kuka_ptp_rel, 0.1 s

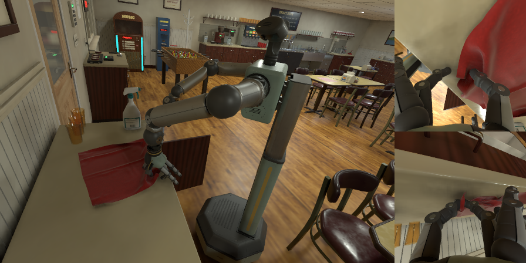R joints 90 -12 -122 63 -20 10 19, 576 287 927, 14 62 -77, -93 34 11, 0, tips 0 -5 145, 23 89 140, 0 9 147, -23 78 145. L joints -2 102 -25 106 -57 12 -63, 363 530 919, 2 -15 -99, 98 20 -1, 36, tips 0 28 145, 23 -102 129, 0 -26 147, -23 -103 129. Torso joints 792. Camera -28 1111 1562, 31 -81 -49, -90 -41 11

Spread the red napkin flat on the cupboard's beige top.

R: PTP_REL {A1 -0.01, A2 -0.02, A3 0.00, A4 -0.05, A5 -0.01, A6 0.03, A7 -0.01}
R: GRIP(0.4)
L: PTP_REL {A1 0.06, A2 0.05, A3 -0.23, A4 0.05, A5 0.18, A6 -0.01, A7 0.01}
L: GRIP(36.5)
